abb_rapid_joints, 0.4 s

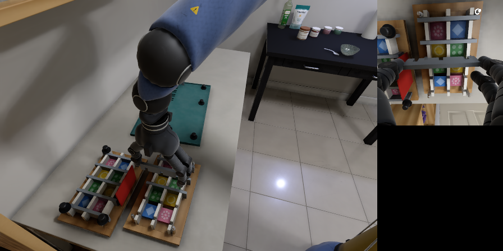R joints 12 123 -48 103 -50 23 -12, 375 -894 123, 0 -2 -100, -27 96 -1, 124, tips 0 -74 177, 15 75 178, -15 69 180. Torso joints 622. Base. Camera 598 -643 623, -58 -41 -70, -60 80 3
MoveAbsJ [12.1,123.2,-48.4,102.9,-50.4,23.3,-11.8], vmax, fine, tool0;
g_MoveTo 123.7;
Set_thumb [0.0,-74.0,176.8];
Set_index [15.2,75.1,177.7];
Set_middle [-15.2,69.2,179.5];
Set_torso [622.3];
Set_base [0.0,0.0,0.0];

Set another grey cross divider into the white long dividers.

MoveAbsJ [7.9,119.7,-39.7,104.3,-53.5,20.5,-6.8], vmax, fine, tool0;
g_MoveTo 109.0;
Set_thumb [0.0,-67.8,177.6];
Set_index [15.2,66.3,179.2];
Set_middle [-15.2,69.3,179.6];
Set_base [0.0,-0.1,0.0];
